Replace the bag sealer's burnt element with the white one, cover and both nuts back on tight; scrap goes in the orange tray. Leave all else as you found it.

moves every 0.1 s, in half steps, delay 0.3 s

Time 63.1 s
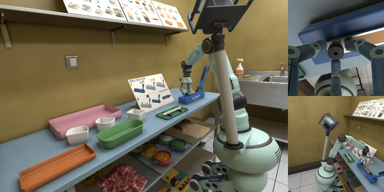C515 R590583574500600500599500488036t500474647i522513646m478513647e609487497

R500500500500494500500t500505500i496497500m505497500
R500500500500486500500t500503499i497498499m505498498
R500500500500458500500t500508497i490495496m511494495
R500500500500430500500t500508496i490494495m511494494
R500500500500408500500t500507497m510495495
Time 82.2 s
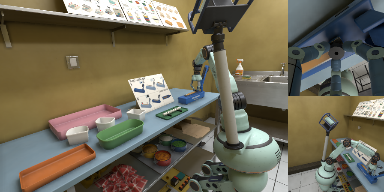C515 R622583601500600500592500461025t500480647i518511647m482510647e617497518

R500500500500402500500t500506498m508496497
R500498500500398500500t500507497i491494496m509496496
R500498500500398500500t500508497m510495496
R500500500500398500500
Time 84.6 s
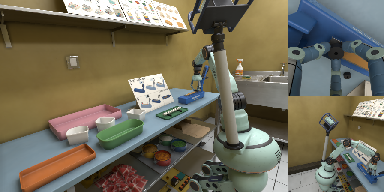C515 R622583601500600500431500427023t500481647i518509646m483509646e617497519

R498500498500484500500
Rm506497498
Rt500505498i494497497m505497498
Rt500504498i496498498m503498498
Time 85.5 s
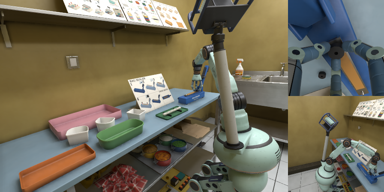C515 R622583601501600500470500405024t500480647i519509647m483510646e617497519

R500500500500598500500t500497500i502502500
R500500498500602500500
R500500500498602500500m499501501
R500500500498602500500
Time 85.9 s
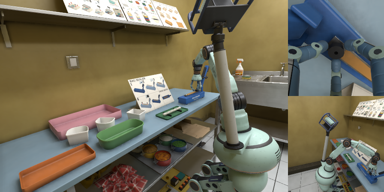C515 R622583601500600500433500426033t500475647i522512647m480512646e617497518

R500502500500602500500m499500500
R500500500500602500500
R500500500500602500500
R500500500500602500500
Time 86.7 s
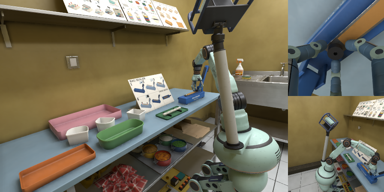C515 R622583601500600500424500565036t500474647i523513647m478512646e617497518

R500500500500602500500
R500500500500604500500
R500500500500604500500
R500500500500602502500
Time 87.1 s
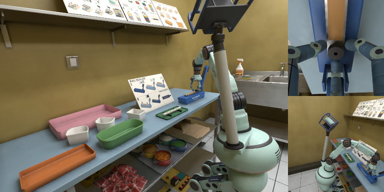C515 R622583601500600500491500600036t500474647i523513647m478512646e617497518

R500500500500602502500
R500500500498604500500
R500500500498602500500
R500500500500602500500
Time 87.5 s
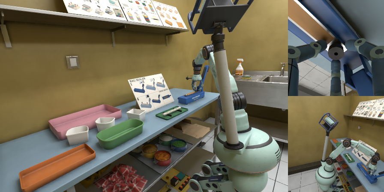C515 R622583601500600500563500578036t500474647i523513647m478512646e617497518

R500500500500600500500
R500500500500592500500
R500500500500576500500i500501500
R500500500500546500500
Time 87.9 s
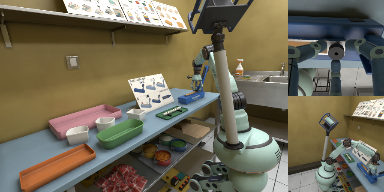C515 R622583601500600500599500512036t500474647i523513647m478512646e617497519

R500500500500516500500
R500500500
hold
Rt500505500i496498500m504498500
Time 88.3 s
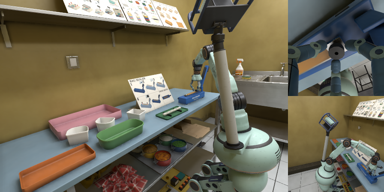C515 R622583601500600500591500459035t500474647i522513647m478512646e617497518

R500500500500498500500
R500500500500496500500t500505500i496498500
R500500500500494500500t500501500i499499500m501500500
R500500500500486500500t500505498i493496497m506497498
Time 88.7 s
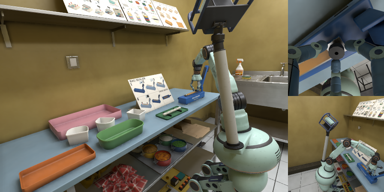C515 R622583601500600500590500457031t500477647i521512647m479512646e617497518

R500500500500462500500t500510495i487492493m512493494
R500500500500436500500t500506497i491495496m508496496
R500500500500416500500t500506497i491494495m508496496
R500498500500404500500t500508497i489492495m510495495
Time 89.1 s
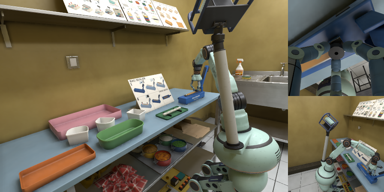C515 R622583601500600500594500466024t500481646i518511646m483510646e617497518

R498498500500398500500t500510496i486491493m513493494
R498498500502398500500t500512494i484489491m516492491
R500498500502400500500t500512494
R500498500500396500500t500511495i486490492m516492492
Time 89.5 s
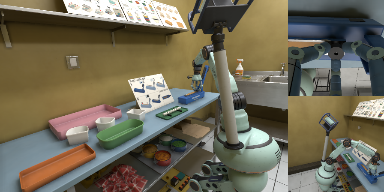C515 R622583601500600500595500530022t500482646i517510646m483509645e617497519

R500498500500398500500m515493492
R500498500500398500500
R500498500500398500500i487490492
R500498500500396500500t500510495m514493493
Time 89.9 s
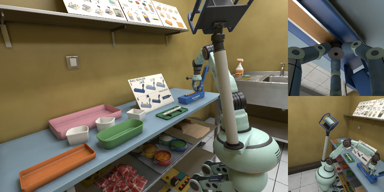C515 R622583601500600500548500588022t500482645i516510646m483509645e617497518

R500498500500396500500
R500498500500398500500
R498498500500396500500
R498498500502398500500
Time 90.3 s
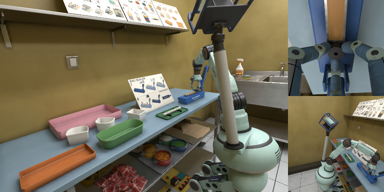C515 R622583601500600500473500596022t500482646i516510646m483509645e617497518

R500498500502400500500
R500498500500398500500t500512494i486491492m515494492
R500498500500398500500
R498498500500398500500
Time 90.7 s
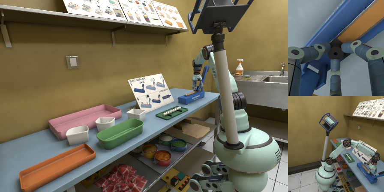C515 R622583601500600500414500550022t500481646i516509646m483509645e617497518

R498498500500398500500t500512494i485490491m516493492
R498498500502398500500t500513494
R498498500502398500500i484490491
R498498500500400500500
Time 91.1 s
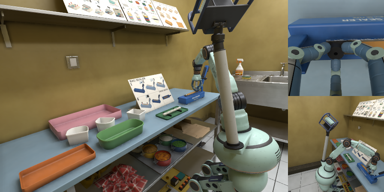C515 R622583601500600500403500476022t500481645i516509646m484509645e617497518

R498498500500408500500
R498498500500422500500
R498498500500454500500
hold
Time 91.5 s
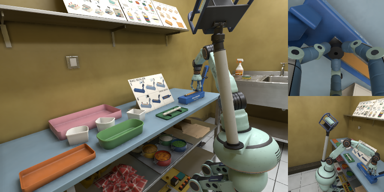C515 R622583601500600500445500416021t500481645i517509646m484509645e617497518

hold
Ri484491491m514492492
Rt500509496i488493494m511494495
R498498500500504500500t500503499i496497498m504498498
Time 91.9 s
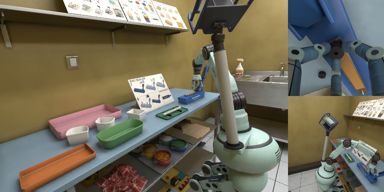C515 R622583601500600500471500404022t500482645i517509646m484509645e617497519

R498498500500512500500t500499500i501500500m499501500
R500500500500538500500t500497500i502501500m497502500
R500500500500564500500t500497500i502502500m497502500
R500500500500584500500
R500500500500598500500t500498500i502502500m498501500
R500500500500602500500t500498500m498501500
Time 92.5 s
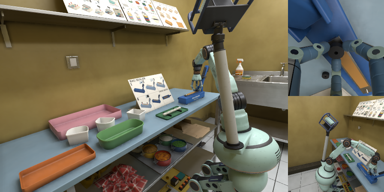C515 R622582601500600500459500409026t500479646i519510646m483511645e617497518

R500500500500602500500t500497500i502501500m497501501
R500500500500602500500
R500500500500604500500t500499501
R500500500498604502500t500499501
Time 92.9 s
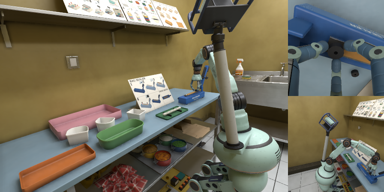C515 R622582601500600500410500456031t500477646i521512646m480512645e617497518

R500500500498602502500i500501500
R500502500500602500500
R500500500500602500500
R500500500500600500500
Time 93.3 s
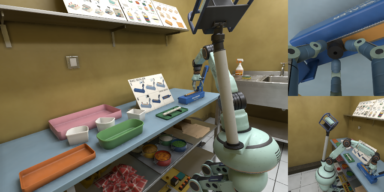C515 R622582601500600500405500532035t500474647i522512646m478513646e617497518

R500500500500602500500
R500500500500604500500
R500500500498604500500
R500500500498604500500
